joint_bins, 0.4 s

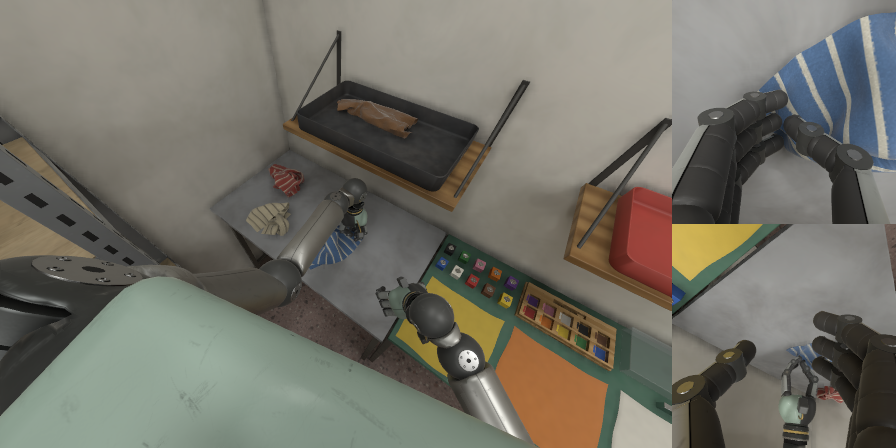R joints -6 21 -39 126 -11 -79 -79, 407 -38 150, 45 20 -87, -67 72 -18, 49, tips 0 -35 145, 23 34 147, 0 33 146, -23 33 146. L joints 27 -2 -2 62 -20 -87 -36, 611 164 43, 1 -4 -100, -51 86 -4, 1, tips 0 9 144, 23 -6 146, 0 -10 148, -23 -6 147. Torso joints 838. Base. Head 23 54. Camera 121 28 814, 53 23 -81, 39 -92 0

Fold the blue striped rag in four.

128 128 128 128 128 128 128 100 128 128 128 128 128 128 128 128 128 128 128 128 128 128 128 124 128 132 127 84 128 137 128 128 118 127 128 120 127 128 119 128 128 128 128 128 128 128
